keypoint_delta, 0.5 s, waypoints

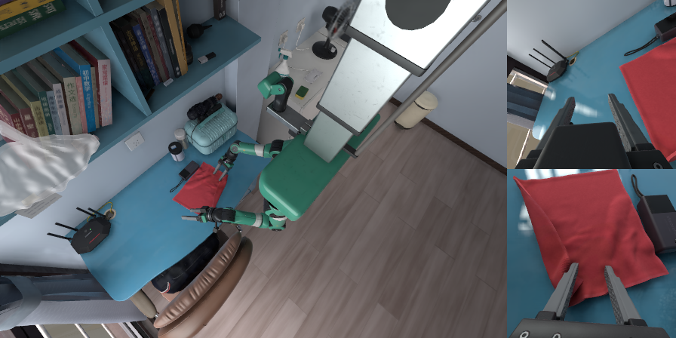R -107 1326 571, -45 81 -38, -65 0 76, 44. L -233 1207 303, -85 50 14, 44 55 70, 56. Base. Camera 2092, 8 90 43, 100 -8 0

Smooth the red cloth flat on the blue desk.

R511502490513499483487500514 L500500500 B500500500
